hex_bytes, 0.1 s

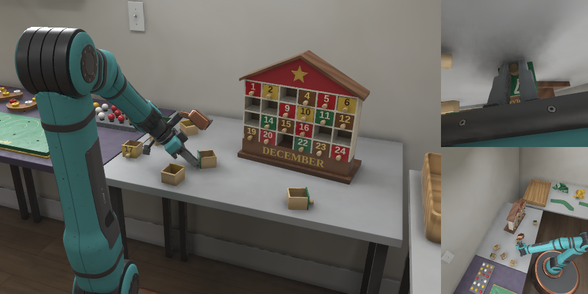R -83 654 1276, 64 75 14, -22 0 98, 13. Base. Camera 671, 0 43 90, 100 -1 0

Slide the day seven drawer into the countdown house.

7B37FD78B800800800EB6800800800
